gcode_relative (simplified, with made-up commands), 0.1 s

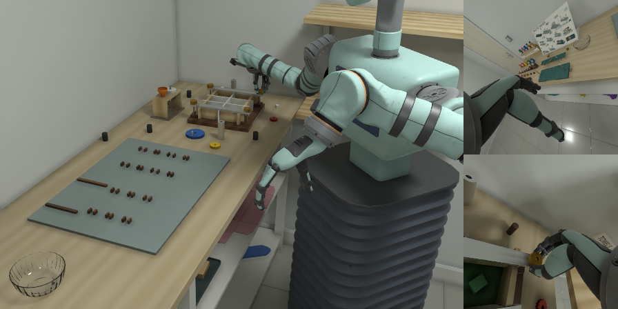R -56 -760 88, 0 1 -100, -95 -30 -1, 19, tips 11 23 104, 20 56 105, 6 55 105. L 483 316 361, 0 0 -100, -100 0 0, 81, tips 13 10 103, 18 -89 104, 3 -90 105. Base. Camera 876 921 828, -38 -79 -48, -91 42 2

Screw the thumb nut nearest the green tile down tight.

T1 G91 G1 X-0.1 Y-0.2 Z0.4 A0.1 B0.0 C2.0 S4.8
